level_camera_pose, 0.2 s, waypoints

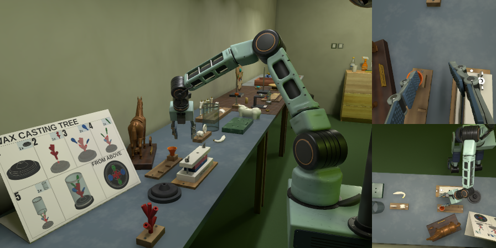R -13 413 1292, 5 83 55, 100 -1 -7, 61. Base. Camera 554, 0 27 96, 100 1 0
R497603573505583555600499493061 B500500500

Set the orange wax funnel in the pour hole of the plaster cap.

R492604575502574567600499498066
